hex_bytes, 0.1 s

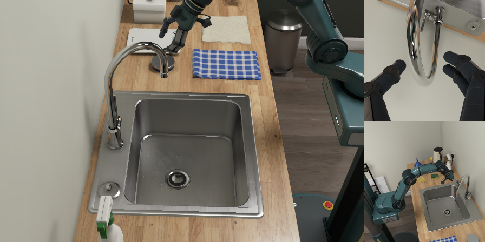R -32 767 1103, -54 84 -6, 35 16 -92, 47, tips 0 -31 122, 10 30 123, -10 30 123. Camera 2031, 1 70 71, 100 -2 0

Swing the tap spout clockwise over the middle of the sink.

8067B781B7EB7DB7D08F2800800800800800800800800800
